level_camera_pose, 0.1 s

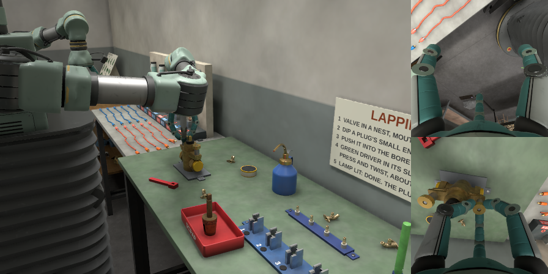R -80 364 1075, 0 100 0, -9 0 100, 18, tips 0 -17 147, 14 8 146, -15 9 146. L -462 247 1295, 0 100 0, 43 0 -90, 142, tips 0 82 147, 71 -41 147, -71 -41 147. Base. Camera 468, -1 32 95, 100 3 0
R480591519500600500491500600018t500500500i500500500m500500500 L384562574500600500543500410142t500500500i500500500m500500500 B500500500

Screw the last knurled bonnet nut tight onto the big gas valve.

R480591519500600500494500600003t500516492i481491489m517487489 L385562574
